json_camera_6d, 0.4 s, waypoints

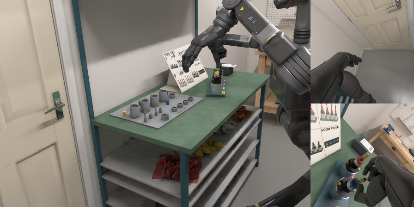R 443 -287 2003, 10 91 41, 36 -42 83, 13, tips 18 27 107, 18 67 107, 7 43 72, -10 41 63, -21 39 57. L 159 -126 965, 5 93 36, 99 -9 10, 96, tips 15 12 123, 21 -106 124, 4 -106 125, -13 -107 122, -28 -104 102. Base. Camera 668, -5 -93 -37
{"right": {"position": [0.443, -0.287, 2.003], "rotation": [-0.926, -0.065, 0.371, 0.363, -0.420, 0.832], "gripper": 0.013, "thumb": [0.018, 0.027, 0.107], "index": [0.018, 0.067, 0.107], "middle": [0.007, 0.043, 0.072], "ring": [-0.010, 0.041, 0.063], "little": [-0.021, 0.039, 0.057]}, "left": {"position": [0.159, -0.126, 0.965], "rotation": [-0.128, -0.356, 0.926, 0.991, -0.093, 0.101], "gripper": 0.096, "thumb": [0.015, 0.012, 0.123], "index": [0.021, -0.106, 0.124], "middle": [0.004, -0.106, 0.125], "ring": [-0.013, -0.107, 0.122], "little": [-0.028, -0.104, 0.102]}, "base": [0.000, 0.000, 0.000]}

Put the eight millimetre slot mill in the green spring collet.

{"right": {"position": [0.417, -0.298, 1.969], "rotation": [-0.947, -0.044, 0.318, 0.306, -0.423, 0.853], "gripper": 0.013, "thumb": [0.018, 0.027, 0.106], "index": [0.018, 0.067, 0.107], "middle": [0.006, 0.043, 0.073], "ring": [-0.010, 0.041, 0.065], "little": [-0.021, 0.039, 0.059]}, "left": {"position": [0.159, -0.126, 0.964], "rotation": [-0.128, -0.356, 0.926, 0.991, -0.093, 0.101], "gripper": 0.096, "thumb": [0.015, 0.012, 0.123], "index": [0.021, -0.106, 0.124], "middle": [0.004, -0.106, 0.125], "ring": [-0.013, -0.107, 0.122], "little": [-0.028, -0.104, 0.102]}, "base": [0.000, 0.000, 0.000]}
